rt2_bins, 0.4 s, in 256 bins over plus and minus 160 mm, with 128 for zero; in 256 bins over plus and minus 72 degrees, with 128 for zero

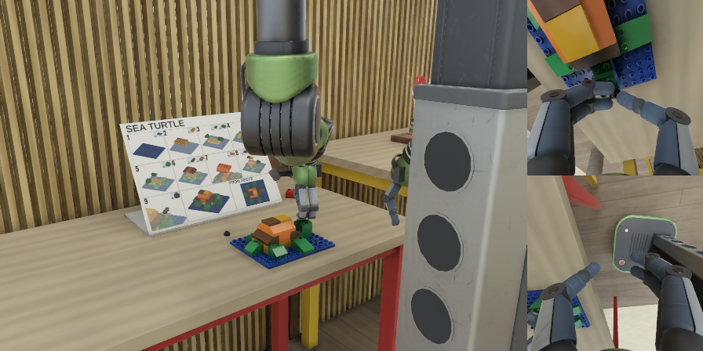R 241 -161 77, -1 0 -100, -98 -18 1, 42, tips 0 -30 145, 12 30 147, -12 29 146. L 427 -6 52, 0 0 -100, 97 -24 0, 3, tips 0 10 128, 12 -10 130, -12 -10 130. Base. Camera -451 475 438, 88 -38 -27, -40 -92 -1

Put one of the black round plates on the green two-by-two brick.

0 128 128 128 128 128 128 168 128 128 128 128 128 128 128 128 128 128 128 130 128 128 128 232 128 133 129 128 123 129 128 123 129 128 128 128
